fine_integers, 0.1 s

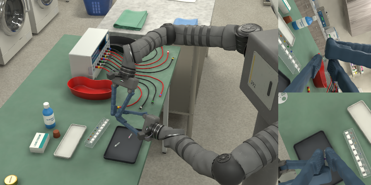R 640 -147 164, 37 33 -87, 67 -74 0, 4. L 617 -160 139, 67 -74 0, -37 -33 87, 13. Camera 819 1003 1130, -19 -78 -60, -97 24 -2
63951,-14737,16405,-26759,-10311,-7208,369,61681,-15964,13935,16453,1741,9732,1308

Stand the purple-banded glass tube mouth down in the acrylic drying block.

63953,-14736,16414,-26757,-10316,-7215,498,61699,-16021,13896,16471,1744,9728,708
